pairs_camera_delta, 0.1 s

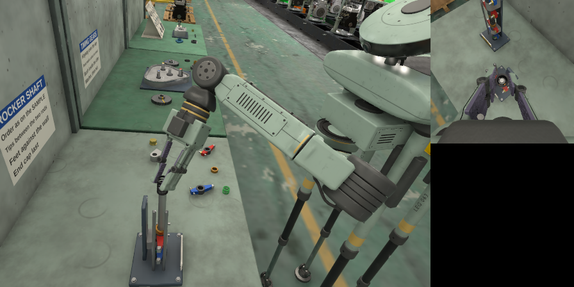R -113 77 606, -43 90 3, -82 -41 41, 24. Base. Camera 689, 13 -83 -55

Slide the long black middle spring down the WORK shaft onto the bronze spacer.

position x=-2 y=+13 z=+8 grip=-24
